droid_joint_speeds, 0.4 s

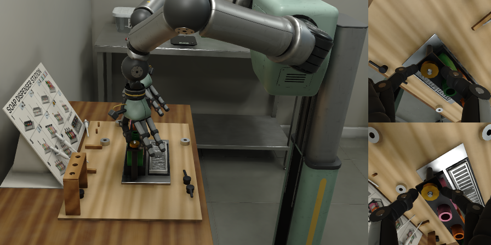R joints 103 27 -113 104 -71 7 12, 506 -123 153, 0 0 -100, -90 44 0, 37, tips 0 -28 145, 23 103 129, 0 26 147, -23 102 129. L joints 111 24 -125 106 -60 12 -58, 505 126 153, 0 0 -100, 68 -74 0, 37, tips 0 28 145, 23 -102 129, 0 -27 146, -23 -99 132. Torso joints 837. Base. Camera 455 1258 764, -8 -90 -43, -100 6 6

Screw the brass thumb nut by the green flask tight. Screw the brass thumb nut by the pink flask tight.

[0.00, 0.00, 0.00, 0.00, 0.00, 0.00, 0.00, 0.71, 0.000, 0.000, 0.000, 0.000, 0.000, 0.000, 0.000, 0.000, 0.000, 0.000, 0.000, 0.000, -0.13, 0.08, 0.20, -0.02, -0.19, -0.07, 1.37, 0.70, 0.000, 0.000, 0.000, 0.000, 0.000, 0.000, 0.000, 0.000, 0.000, 0.000, 0.000, 0.000, -0.001, 0.000, 0.000, 0.000]
